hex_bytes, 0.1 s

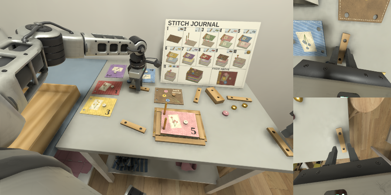R 472 373 203, 0 100 0, 100 0 1, 32. L -37 423 486, 1 100 0, -27 0 -96, 21. Base. Head 25 46. Camera 438, 0 72 70, 100 0 0

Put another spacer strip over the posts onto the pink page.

800800800800800800B498008008008018007F5FF2800800800800800
